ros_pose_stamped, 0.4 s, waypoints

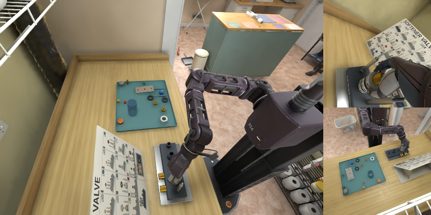R 511 119 106, 0 0 -100, 78 63 0, 39, tips 13 12 104, 20 63 105, 5 64 105, -8 34 48, -18 34 43. Base. Camera 656 282 723, -17 -63 -76, -98 16 9
pose: {position: {x: 0.5114, y: 0.1192, z: 0.1063}, orientation: {x: 0.431, y: 0.902, z: 0.001, w: 0.002}}
gripper: {position: 0.0390}
thumb: {thumb_x: 0.0127, thumb_y: 0.0123, thumb_z: 0.1043}
index: {index_x: 0.0204, index_y: 0.0635, index_z: 0.1049}
middle: {middle_x: 0.0048, middle_y: 0.0642, middle_z: 0.1052}
ring: {ring_x: -0.0081, ring_y: 0.0345, ring_z: 0.0477}
little: {little_x: -0.0180, little_y: 0.0339, little_z: 0.0435}
base: {forward: 0.0000, left: 0.0000, turn_left: 0.000}

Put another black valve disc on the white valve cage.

pose: {position: {x: 0.5115, y: 0.1192, z: 0.1063}, orientation: {x: 0.431, y: 0.902, z: 0.001, w: 0.002}}
gripper: {position: 0.0520}
thumb: {thumb_x: 0.0128, thumb_y: 0.0065, thumb_z: 0.1043}
index: {index_x: 0.0204, index_y: 0.0709, index_z: 0.1049}
middle: {middle_x: 0.0048, middle_y: 0.0715, middle_z: 0.1052}
ring: {ring_x: -0.0081, ring_y: 0.0337, ring_z: 0.0525}
little: {little_x: -0.0181, little_y: 0.0328, little_z: 0.0480}
base: {forward: 0.0000, left: -0.0001, turn_left: 0.000}
